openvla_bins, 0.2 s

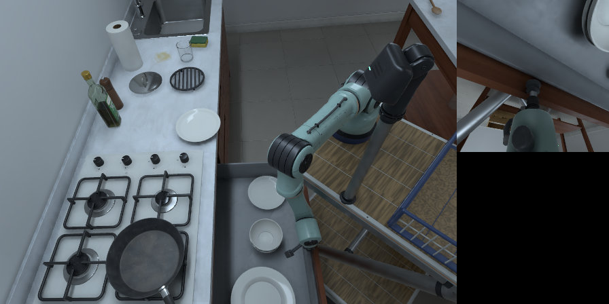R 330 395 1196, 24 55 80, -67 -50 55, 40. Camera 1392, -9 -59 -80

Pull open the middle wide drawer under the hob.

113 125 116 122 125 135 255
